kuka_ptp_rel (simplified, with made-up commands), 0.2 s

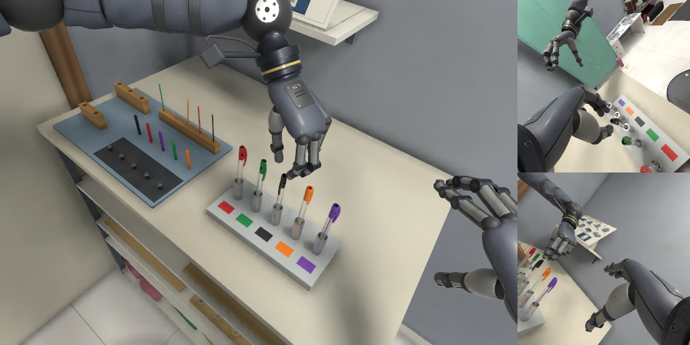R joints 28 78 -49 110 19 15 50, 537 -258 240, 54 49 -68, 50 46 73, 96, tips 15 -12 123, 21 106 124, 4 106 125, -13 107 122, -28 104 102. L joints 80 19 -85 73 111 -67 -57, 545 -20 197, 0 0 -100, 24 97 0, 24, tips 14 -28 125, 23 -66 126, 6 -66 125, -10 -40 66, -21 -39 59. Torso joints 815. Base. Camera 214 -182 553, 58 38 -72, 61 -79 8

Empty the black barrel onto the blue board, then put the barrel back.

L: PTP_REL {A1 -2.22, A2 -0.06, A3 -0.31, A4 -0.52, A5 -1.16, A6 1.30, A7 -1.26}
L: GRIP(24.5)
